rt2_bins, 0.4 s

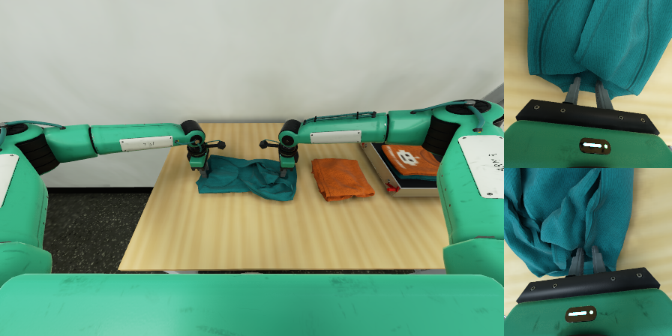R 582 -131 20, 0 -1 -100, 100 -2 0, 16. L 588 205 14, 0 0 -100, -100 2 0, 30. Base. Head 0 50. Camera 132 0 587, 64 0 -77, 0 -100 0

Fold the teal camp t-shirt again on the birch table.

0 128 128 128 128 129 128 231 128 128 128 128 128 128 186 128 128 128 128 128
